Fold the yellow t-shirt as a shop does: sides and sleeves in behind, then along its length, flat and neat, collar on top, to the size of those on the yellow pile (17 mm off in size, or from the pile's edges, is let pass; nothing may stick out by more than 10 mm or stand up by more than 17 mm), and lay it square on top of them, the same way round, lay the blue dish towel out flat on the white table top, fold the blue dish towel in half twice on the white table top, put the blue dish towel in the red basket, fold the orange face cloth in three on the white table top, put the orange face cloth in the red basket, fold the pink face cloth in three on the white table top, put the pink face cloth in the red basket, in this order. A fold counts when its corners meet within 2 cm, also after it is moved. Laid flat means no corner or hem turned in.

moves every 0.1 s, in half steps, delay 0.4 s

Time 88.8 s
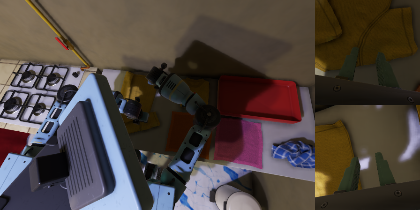C569 R486704360507596528597500476029e534648289 L456713304500600500597500477032e381651320

R477524516 L544504485
R484516510 L529502489
R493508506 L515500496
Re497494503
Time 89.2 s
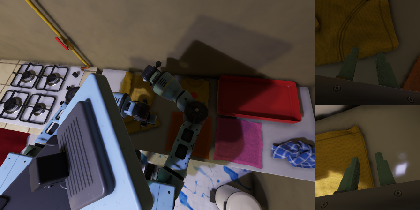C569 R479709367507595529597500476029e524652294 L466713301500600500597500477032e392652317

R500500500501500498500
hold
hold
R503508503 L505510504
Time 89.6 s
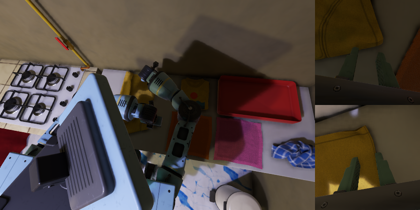C569 R475713371507595530597500476029e519654295 L474713298500600500597500477032e399653314

R505518509 L511522509
R506530511 L518534513e515512491
R505536513 L521538516e520512489
R506532511 L518532513
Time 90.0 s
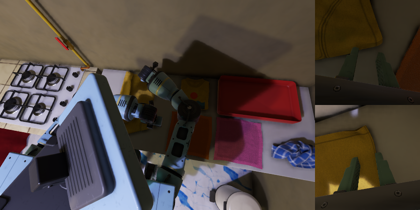C569 R475714371507595530597500477029e519653295 L474713298500600500597500477032e399653314

R505520509 L513522510
R502510505 L506510505
hold
hold
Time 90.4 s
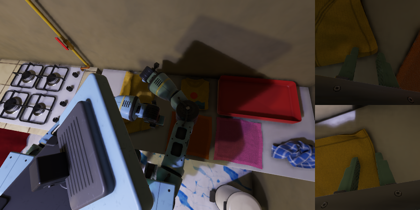C569 R476719373507595530597500476029e517656296 L478720301500600500597500477032e402656312

L500500500
hold
R500502500 L500504500
R500504500 L500506500
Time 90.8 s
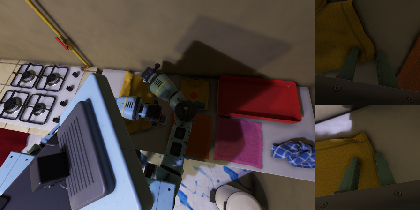C569 R476722374507595530597500476029e516658296 L479723302500600500597500477032e404657311

R499506502 L500506500
R501506503 L500504500
R501506503 L500506500
R499506502 L500506500
R499506502 L500506500
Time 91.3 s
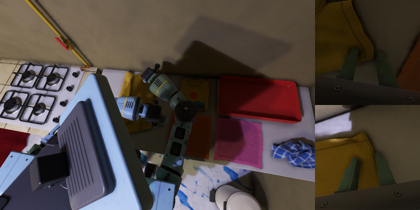C569 R476723374508595530597500476029e516658296 L479724302500600500597500477032e404658311

R501506503 L500506500
R501506503 L500506500
L500508500
R500508500 L500506500
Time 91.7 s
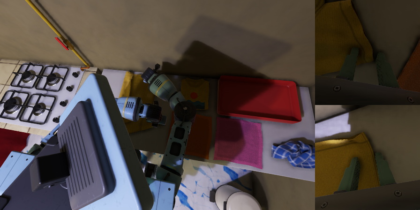C569 R476724375508595530597500476029e515659296 L479725302500600500597500477032e404658311

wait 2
R500508500500500500497 L500506500500500500497
L500506500500500500496
hold
R502508501498500499497 L502506501498500499497
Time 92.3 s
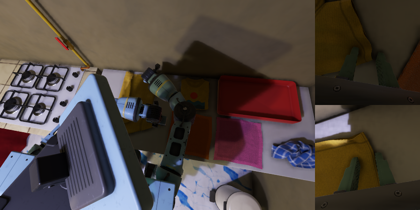C569 R476724375507595530597500476028e515659296 L479725302500600500597500477032e404658310

hold
R503506499498500499497 L502504501501500498497
R504508500
R504508500498500499497 L500506500498500499497
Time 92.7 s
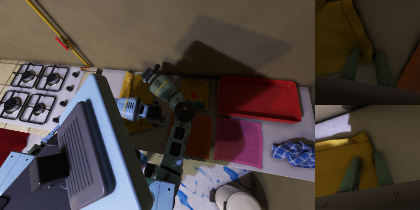C569 R476724375507595531597501476025e515659296 L479725302499600500597501477028e404658310

L500506500498500499500
R503508499501500498497 L500506500500500500497
hold
R504508500498500499497 L502506501500500500497
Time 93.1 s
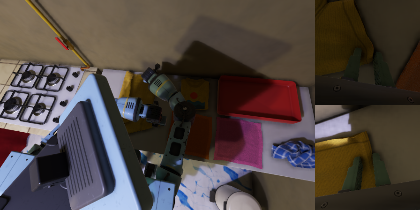C569 R476724375506595530597501477017e515659296 L479725302500600500597500477020e404658310

hold
R503508499498500499497 L502506501498500499497
hold
R503510499499500497497 L500506500501500498497
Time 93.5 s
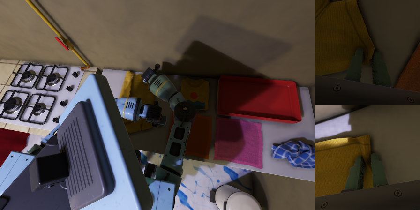C569 R476724375507595531597501477012e515659296 L479725302499600500597501477015e404658310

hold
L502506501500500500497
R503508499
hold
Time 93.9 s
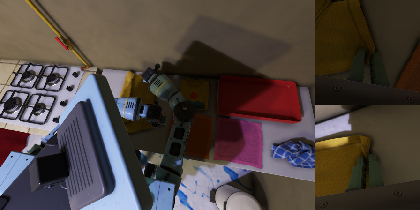C569 R476724375507595530597501477003e515659296 L479725302499600500597500477009e404659310

L500506500
R503510499
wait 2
R503508499
hold
R503510499
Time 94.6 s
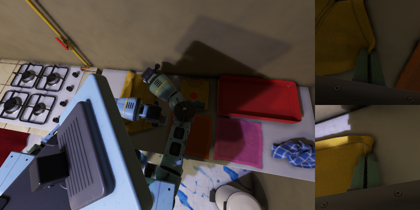C569 R476724375507595530597500477003e515659296 L479725302500600500597500477003e404658310

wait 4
R503508499
hold
hold
R502502501498500499497 L500494500497500497497
R500494500 L497484501496500494500
R495484502 L489472504497500488500
R490476502500500500504 L482464505497500483504
R486476502 L478462505495500482500
R486480502 L476464505495500482500
R488482503499500497500 L475466506495500482500
R489484504 L473468507496500485500
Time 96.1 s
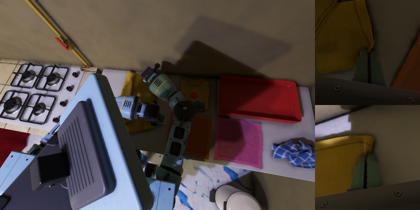C569 R476723375507595530597500477002e515658296 L478722302505600499597495477003e400658313

R488486503500500496500 L471468507495500487500e445490515
R490486502500500496500 L471468507497500488500
R490488502500500496500 L470470508498500486500
R488490503499500497500 L468474508497500488500
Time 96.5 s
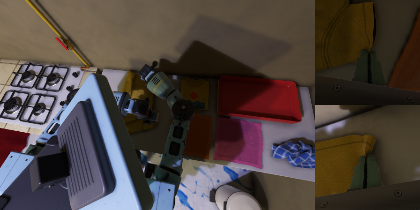C569 R473718376508595529597499477002e513656297 L473714304518598496596481477003e387657318

R485492504500500496500 L465476509496500489500
R488492503498500495500 L464478508496500489500
R488492503 L462480507497500488500
R488492503499500497500 L461482509496500489500
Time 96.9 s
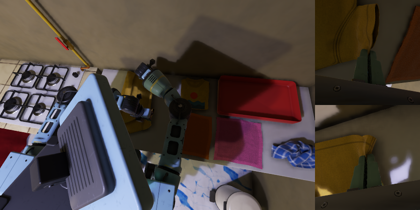C569 R471715376511595529597496477002e510654298 L467706305528596493593471478003e375655320

R486494502500500496500 L460484511498500490500
R486496502 L460486511498500490500
R488496503499502497500 L460488511497500492500
R488496503499500497500 L463488510497500492500e449496490
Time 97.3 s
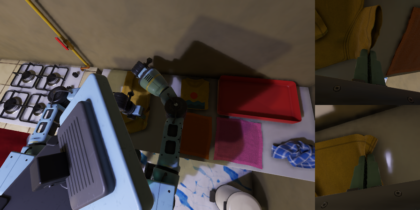C569 R468713377513595528597493477002e505653300 L459702307536593491590463478003e363656321

R489498504499500497500 L469490506499500493500
R492500503 L478492505
R496500500501500498500 L489496504499500497500
R500500500 L497498501
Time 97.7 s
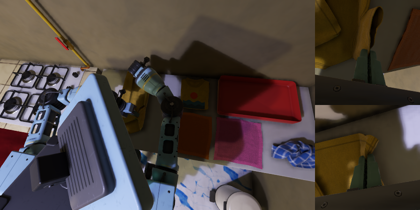C569 R465712378515595527597491476002e501653300 L450698309543590489587456479003e351657319

hold
hold
hold
hold
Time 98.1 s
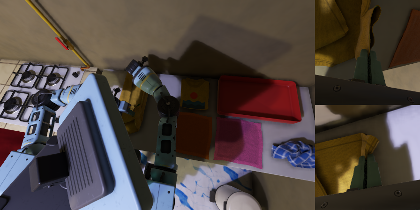C569 R463711378517595527597490476002e498652301 L445697310546588489586453480003e344656318

R503500499 L502500501 B500501500
R507500499 L507500499 B500503500
R510500498 L512500499 B500505500
R512500497 L513500499 B500507500
R517500497 L516500498 B500509500
R521500498 L521500496 B500511500
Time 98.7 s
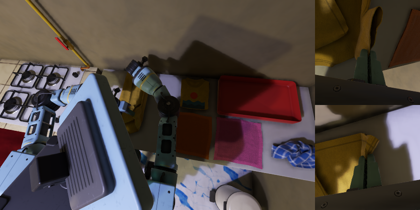C569 R463711378517595528597489477002e498652301 L445696310546588489586453480003e344656318

R525500498e524492495 L524500495 B500512500
R526500496 L526500496 B500513500
R528500495 L528500495 B500515500
R529500493 L529500493 B500516500
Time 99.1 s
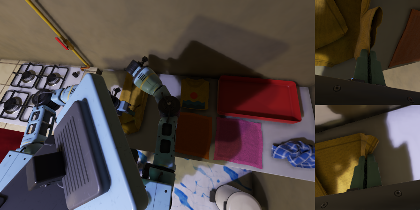C569 R463711378517595528597489477002e499652301 L446696311546588489586453480003e344656319

R531500494 L528500495 B500516500
R531500494 L530500496 B500516500
R533500495 L533500495 B500516500
R530500496 L531500494 B500515500
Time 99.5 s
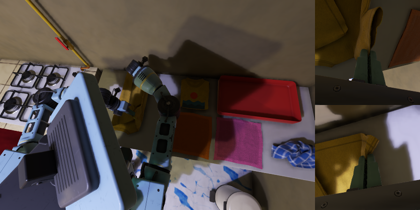C569 R463711378517595528597490477002e498651301 L446696310546588489586453480003e344657321

R530500496 L528500495 B500514500
R528500495 L526500496 B500514500
R526500496 L525500494e523492502 B501513500
R521500496 L521500496 B501511500
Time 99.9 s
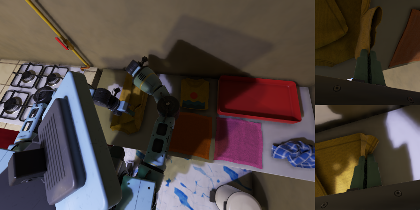C569 R463711378517595528597490477002e498652300 L445696310546588489586453480003e344657323

R516502498 L519500497 B500509500
R516502498 L517500497 B500508500
R512500497 L512500497 B500506500
hold
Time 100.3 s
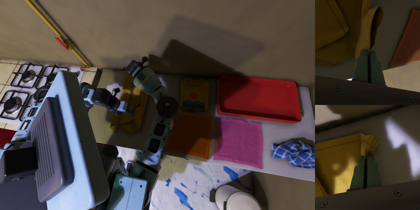C569 R463711378517595528597489477002e497652300 L445697310546588489586453480003e344656324

R502500501 B500501500
L503500499
hold
hold
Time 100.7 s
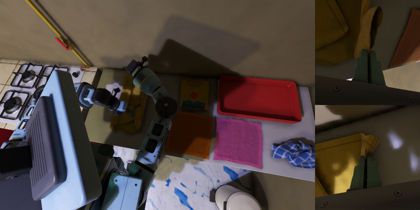C569 R463711378517595528597489477002e496652299 L445696310546588489586453480003e344656325

R500500500
hold
L498500499
R493500501500500496500 L490502502499500497500
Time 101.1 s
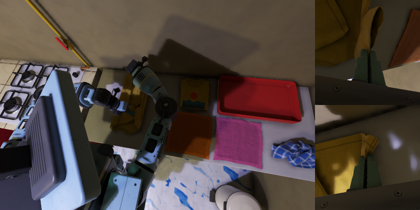C569 R463711378517595528597489477002e496652299 L445697311546588489586453480003e344656325

R486500502500498491500 L480504506498498495500
R479500504500496485500 L467508509499498493500
R475500506499496482500 L458510510498496490500
R472502505500496480500 L456512509499496488500
R472502505500496480500 L456514509499498488500
R473504506501496478500 L458516510497498488500
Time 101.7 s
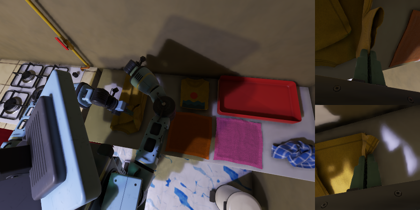C569 R461711379521594528596485478002e494652300 L442697311548587488585450481003e341657325

R473506506503496479500 L460520511497498488500
R476508505504496477500 L463524510497500488500
R479510504504496477500 L464526508497500488500
R477512503503496479500 L466528507497500488500e447518476
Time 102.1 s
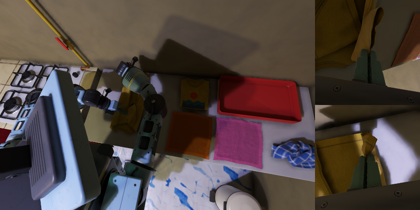C569 R455712380533590528594471481002e484651303 L433700313556582489581443483003e328662323

R479514504503496479500 L467530505498500486500
R480514504502496481500 L469532506499500488500
R481516503502498486500 L469532506499500488500
R483516503501500487500 L471534507498500490500
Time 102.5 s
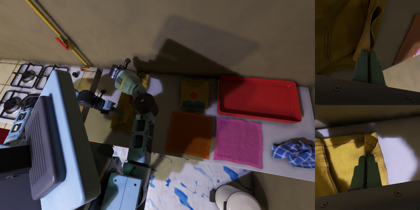C569 R451713381545584531589458482002e473653305 L426704315562577487576437485003e315668318

R486516502499500488500 L473536506498500490500
R488512501498498490500 L479528504499498493500
R491508500 L485520504500498496500
R496504500501500498500 L493510501
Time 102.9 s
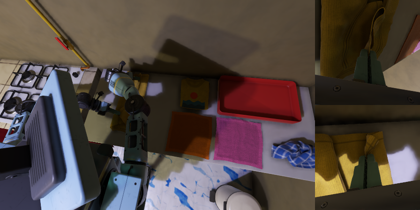C569 R446717382556576533583446483002e462655305 L418712317570570486569429486003e305672313

hold
hold
hold
hold
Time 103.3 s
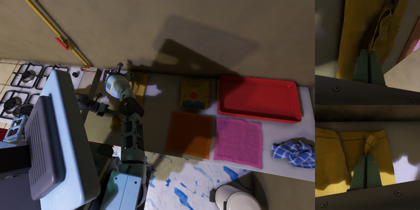C569 R444719382560573533580442484002e454658304 L414717318573567486566426487003e299675308

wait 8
R500502500498500499518 L500500500500500500519
R499502502
R497500501500500500500 L497500501
hold
L500500500
hold
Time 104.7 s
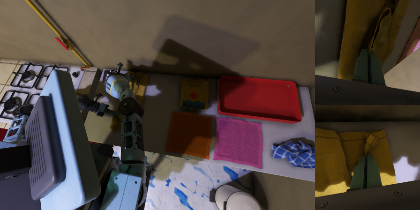C569 R444719382560573533579441484002e454659304 L414717317573567486566426487005e299675308

hold
hold
hold
hold
R490490498501500503540 L483488503499502502538
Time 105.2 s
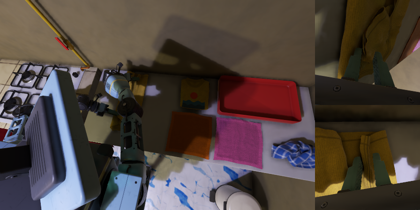C569 R444719382560573533579441484020e453659304 L414717317573567486566426487022e299675307

R481476494500500504500 L466474507500502504500
R491462487501502513500 L451462506502500514500
R506454481498504523500e577456513 L444460499505500524500
R528452482498504530500e600454508 L450462495506500531500
R540456481497504531500 L456468491505500533500
R551460479494504532500 L461474489507500534500e505452518
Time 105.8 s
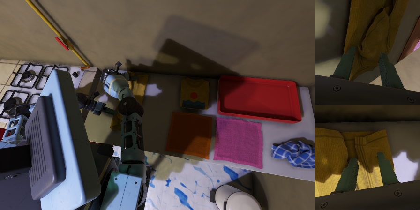C569 R442717382559574533580443484035e454657304 L410715318572568485567427486042e297673307

R557464475494504532500 L464478488507500534500e512454521
R565470472496504529500 L470480489506500531500
R571476469496504524500 L477484487505500528500
R577478467494502519500 L483488488504500526500
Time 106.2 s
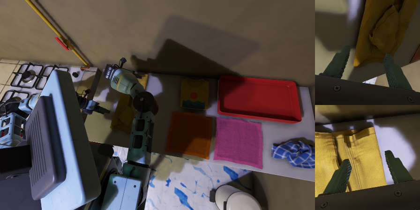C569 R447706377542586530591462482060e473649305 L398706317554584489582445484060e293663309

R578484463493502516500e589492454 L486492487505502524500
R578490463493502515500e580494453 L491494487504502520500
R578490463494502513500e576496449 L492496488503500519500
R578494463495500511500e570500448 L494498489503500519500
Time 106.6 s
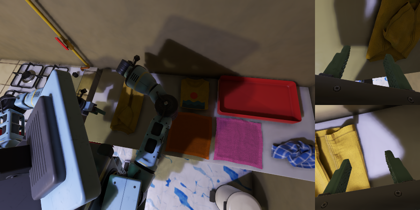C569 R461700371524593527596480481060e496646300 L392702314534594493592465482060e296655313

R578496463496500509500e563500447 L498498490503500517500
R579498461494500508500 L499500488502500514500
R579496461494502508500 L497500488502500514500
R579496461494502508500 L497500488504500515500
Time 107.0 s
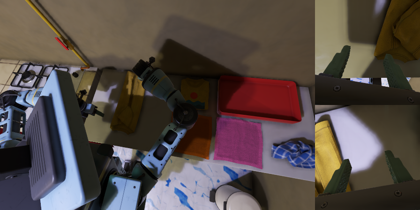C569 R478697362514596523598490481060e514645290 L390701312519598496596480481060e302651316

R576496462494500508500 L498500490504500515500
R561498471497500507500 L499500493503500512500
R542498480 L499500493500500509500
R519498491499500502500
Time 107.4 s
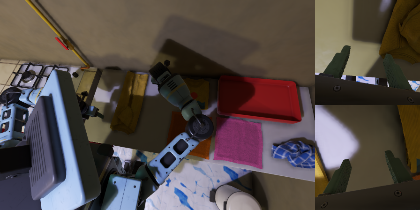C569 R495697354508598519598496480060e527645278 L389701309508600498598492480060e308649319

R505500498
hold
hold
R489502504498494499540 L504500511500508500540
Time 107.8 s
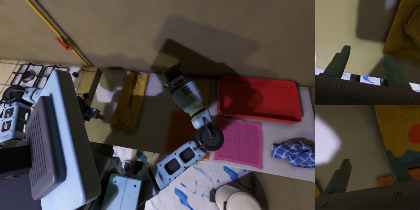C569 R507696348504598518598500481060e534646268 L389701308500600500598500480060e313648322

R479504508496484498540e487496518 L509502524500516500540
R466508511495476498540e482496525 L515502535500524500540
R460508515495470498530e481496527 L518504543500530500531
R456510515494466499500 L521504547500534500500
R458508516494466499500 L521502547500534500500
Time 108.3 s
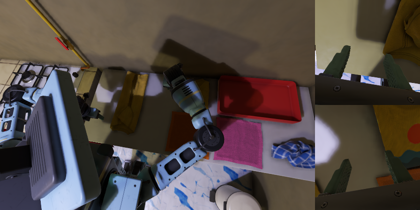C569 R506696348503598517598500482066e534646268 L389701308500600500598500478065e314648322

R456508515495466498500 L521500547501534498500
R457510513495468498500 L519504546501534498500e518494504
R456510515495468498500 L521504547502534501500
R458510516494466499500 L520504548502534501500
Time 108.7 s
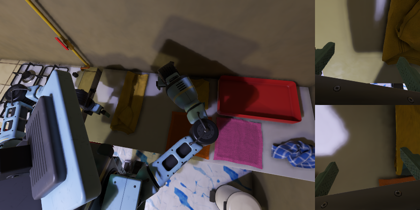C569 R499698351502599514600498500110e530645274 L393702316500600499592500461110e317648323

R458512514494466499500 L520506548500532500500
R458508514495468498500 L520506548500532500500
R458510514495468498500 L521504547500534500500
R460510515495466498500 L521506547501534498500
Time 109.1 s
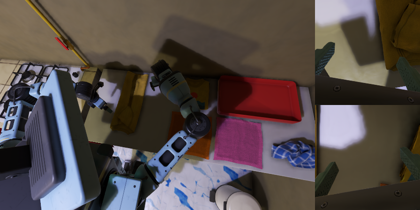C569 R489700355500600509596498528110e524646281 L398702327500600500577500437110e321647324

R460512515496466498500 L520506548501534498500
R459512517496466498500 L519508550502534501500
R459512517496466498500 L521508551502534501500
R460512515498466499500 L520510553500534500500e536496503
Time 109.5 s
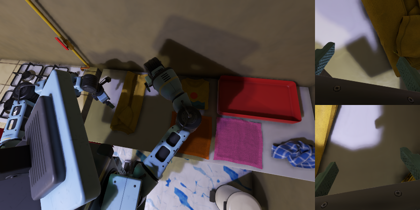C569 R480702358499600504586498551110e516647288 L402703337499600499559500420110e327647325

R462514516498468499500 L520512553500534500500
R462514516498468499500 L520512553503534499500
R464516517500466500500 L519514555503534499500
R464518517500466500500 L518516557500534500500
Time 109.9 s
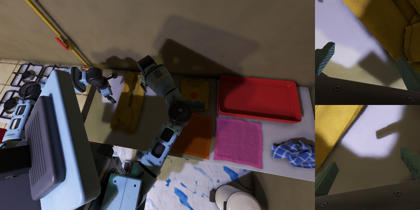C569 R471704361500600501570499572110e508648293 L407705348500600500537500407110e333648326

R465520515500466500500e464502517 L521520556500534500500
R465524515500466500500 L521524556500534500500
R468534516500468500500 L520536553502532501500
R472546514500472500500 L518546548503528499500
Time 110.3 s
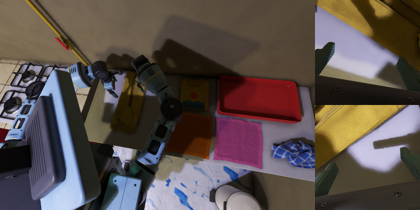C569 R463708365500600500550500587110e500650298 L411708360500600500513500401110e342649326

R483550508500484500500 L509550528503516499500
R495542502 L502542510
R500524500 L500524500
L500508500500500500500
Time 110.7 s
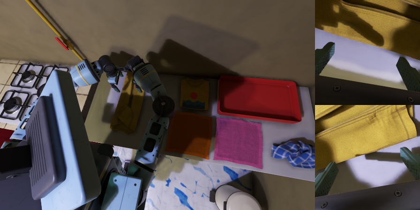C569 R456713368500600500526500596110e492652301 L415713372500600499488499401110e356652324

hold
hold
hold
hold
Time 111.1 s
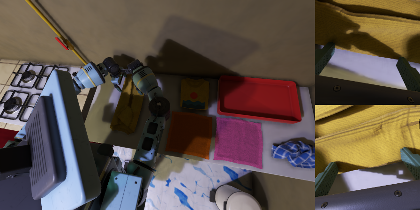C569 R454722369500600499519501598110e488657302 L416722375500600500481500402110e362656322

R500504500 L500504500
R500508500 L500508500
R499510497 L500510500
R501510498 L500510500
R500510500 L501510498
